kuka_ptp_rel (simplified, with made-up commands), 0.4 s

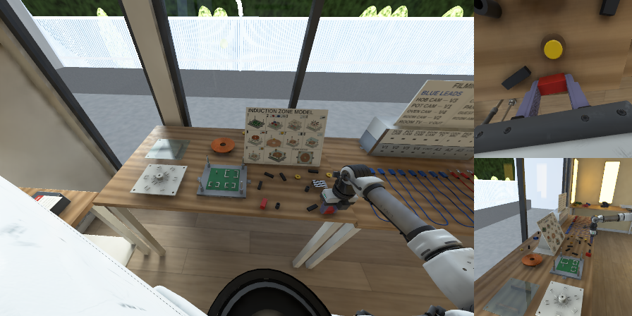R joints 69 88 -99 101 -94 82 4, 719 -163 18, 0 0 -100, 48 -88 0, 41. Torso joints 675. Base. Camera 245 36 632, 66 32 -68, 44 -90 0

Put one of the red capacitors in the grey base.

PTP_REL {A1 -0.46, A2 1.38, A3 1.45, A4 1.92, A5 1.43, A6 1.24, A7 2.13}
GRIP(30.7)
